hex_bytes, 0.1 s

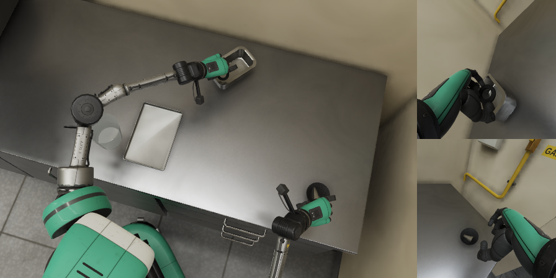R 330 1298 237, 13 93 33, 95 -21 22, 25, tips 16 19 107, 16 74 108, 6 44 74, -10 40 66, -21 39 60. L 51 1380 727, 19 92 33, -92 29 -27, 27, tips 15 -18 108, 16 -76 110, 6 -45 62, -11 -43 56, -22 -42 51. Camera 1481, 0 95 32, 100 0 0

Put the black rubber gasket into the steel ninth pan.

800800800800800800BDD8008008008008008008008008008008008008008008007AC76087F7F77BA762BB8800800800800800800800800800800800800800800800
